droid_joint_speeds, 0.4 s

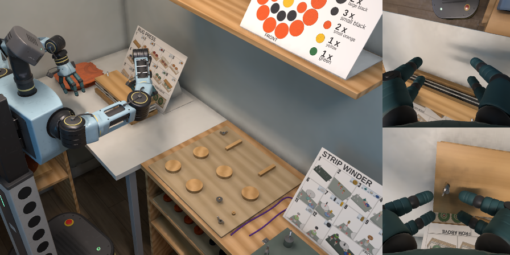R joints 85 12 -75 63 79 -100 -39, 562 -55 107, 0 0 -100, 3 100 0, 34, tips 19 -25 110, 19 25 109, -19 25 110, -19 -25 110. L joints 95 73 -78 136 -72 83 155, 339 164 161, 3 -31 -95, 1 95 -31, 77, tips 19 47 131, 19 -47 131, -19 -47 131, -19 48 131. Torso joints 609. Base. Camera -531 -1308 1257, 59 51 -63, 66 -75 1

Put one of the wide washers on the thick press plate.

[0.00, 0.00, 0.00, 0.01, 0.01, -0.01, -0.08, 0.70, 0.000, 0.000, 0.000, 0.000, 0.000, 0.000, 0.000, 0.000, 0.000, 0.000, 0.000, 0.000, 0.00, 0.00, 0.00, 0.00, 0.00, 0.00, 0.00, 0.30, 0.000, 0.000, 0.000, 0.000, 0.000, 0.000, 0.000, 0.000, 0.000, 0.000, 0.000, 0.000, 0.000, 0.000, 0.000, 0.000]
